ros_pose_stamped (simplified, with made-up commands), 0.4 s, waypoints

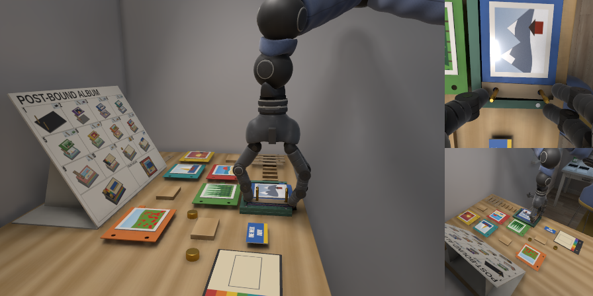R 551 -235 42, -2 -2 -100, -95 -32 2, 78, tips 0 -52 177, 15 53 178, -15 44 178. Base. Camera 347 365 295, 46 -85 -23, -88 -48 -1
pose: {position: {x: 0.5511, y: -0.2351, z: 0.0424}, orientation: {x: 0.814, y: -0.581, z: -0.002, w: 0.011}}
gripper: {position: 0.0778}
thumb: {thumb_x: 0.0000, thumb_y: -0.0519, thumb_z: 0.1773}
index: {index_x: 0.0152, index_y: 0.0527, index_z: 0.1781}
middle: {middle_x: -0.0152, middle_y: 0.0442, middle_z: 0.1784}
base: {forward: 0.0000, left: 0.0000, turn_left: 0.000}

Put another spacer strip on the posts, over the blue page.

pose: {position: {x: 0.5514, y: -0.2355, z: 0.0488}, orientation: {x: 0.814, y: -0.581, z: -0.002, w: 0.011}}
gripper: {position: 0.0775}
thumb: {thumb_x: 0.0000, thumb_y: -0.0518, thumb_z: 0.1765}
index: {index_x: 0.0152, index_y: 0.0523, index_z: 0.1781}
middle: {middle_x: -0.0152, middle_y: 0.0436, middle_z: 0.1787}
base: {forward: 0.0000, left: 0.0001, turn_left: 0.000}
